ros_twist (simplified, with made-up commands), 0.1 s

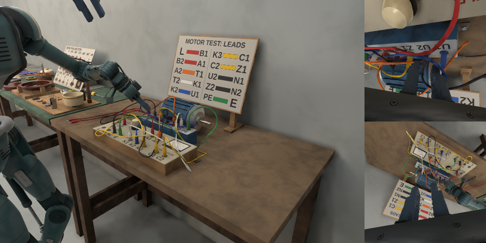R 427 -195 468, 35 34 -87, -93 19 -31, 20. L 523 180 114, 64 12 -76, -23 97 -3, 20. Base. Camera 556 -858 456, 11 92 -37, 99 -11 0

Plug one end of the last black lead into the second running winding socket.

right_twist: {linear: {x: 0.000, y: 0.000, z: 0.000}, angular: {x: 0.00, y: 0.00, z: 0.00}}
right_gripper: {position: 0.020}
left_twist: {linear: {x: -0.028, y: 0.003, z: 0.118}, angular: {x: -0.82, y: -0.08, z: 0.52}}
left_gripper: {position: 0.020}
cmd_vel: {linear: {x: 0.000, y: 0.000}, angular: {z: 0.00}}
